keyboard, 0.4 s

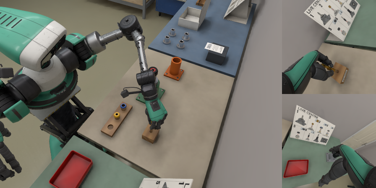R -334 473 190, 0 100 0, 54 0 -84, 96, tips 15 -12 123, 21 106 124, 4 106 125, -13 107 122, -28 104 102. L 59 724 414, 0 100 0, -45 0 89, 6, tips 15 -35 125, 24 -56 126, 6 -55 126, -9 -40 66, -21 -39 59. Base. Camera 1708, 1 78 63, 100 -1 0

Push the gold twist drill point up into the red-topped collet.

L> x6 thumb 1 -6 -1 index -1 4 0 middle 0 -3 -1 ring 0 0 -4 little 0 0 -3
